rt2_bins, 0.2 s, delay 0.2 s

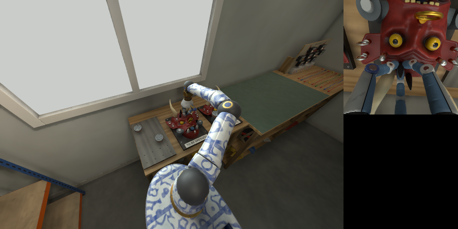R 518 -306 949, -1 -1 -100, 47 88 -1, 10, tips 0 -14 145, 11 6 145, -11 6 145. Base. Camera 7 113 1612, 60 -34 -72, -49 -87 0

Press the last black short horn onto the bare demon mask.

0 128 128 133 128 128 128 225 128 126 130 131 130 131 126 129 131 128 128 128
